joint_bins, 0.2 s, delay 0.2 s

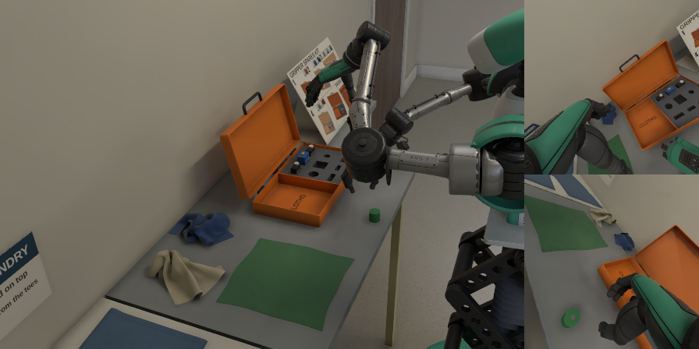R joints 53 60 -70 124 43 -56 37, 430 -120 894, 0 1 -100, 86 51 1, 45, tips 15 17 124, 24 77 125, 6 77 125, -10 40 66, -21 40 59. L joints 89 8 -58 93 46 -110 65, 495 -53 1184, 0 -1 -100, -100 0 0, 96, tips 15 12 123, 21 -106 124, 4 -106 125, -13 -107 122, -28 -104 102. Torso joints 297. Base. Camera 25 1323 1838, 39 -77 -51, -91 -42 -6

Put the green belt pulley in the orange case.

121 126 125 132 115 128 133 121 128 128 128 128 128 128 128 128 128 128 128 128 128 128 128 128 128 128 128 128 128 128 255 128 128 128 128 128 128 128 128 128 128 128 128 128 128 128 128 128 128 128
